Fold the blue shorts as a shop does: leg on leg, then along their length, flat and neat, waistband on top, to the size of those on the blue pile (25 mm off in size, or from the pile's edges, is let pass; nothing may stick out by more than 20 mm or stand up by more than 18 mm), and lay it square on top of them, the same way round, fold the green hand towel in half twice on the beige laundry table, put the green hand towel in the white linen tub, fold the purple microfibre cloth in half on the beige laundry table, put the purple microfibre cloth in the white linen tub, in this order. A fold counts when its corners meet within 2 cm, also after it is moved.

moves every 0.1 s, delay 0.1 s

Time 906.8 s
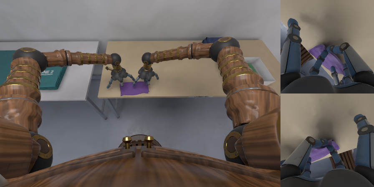C562 R514710391500600501531501405000t500489675i616500677m500509674r385500677e595587348 L460710387501600497469503595000t500511674i623500675m500492673r385500677e384589337

R500483498 L501482498
R500482498 L501482498
R500482497 L500482497
R500482498 L500481497
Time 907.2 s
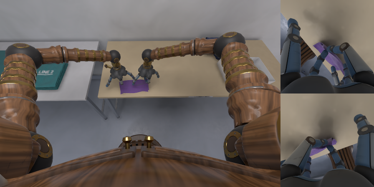C562 R514702390500600501531501405000t500489675i616500677m500509674r385500677e597582349 L460702387501600498469503595000t500511674i623500675m500492673r385500677e382584337

R501481498 L500482498
R500481497 L501482498
R500482498e500489502 L501481498e500489502
R501482498 L501482497e501488503
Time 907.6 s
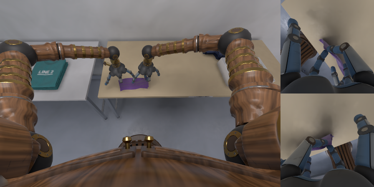C562 R514694390500600501530501405000t500489675i616500677m500509674r385500677e599578349 L460694386501600498469503595000t500511674i623500675m500492673r385500677e379579337

R501483498 L500483497
R500484497 L500483498
R500484497 L501484498
R500485498 L500486498
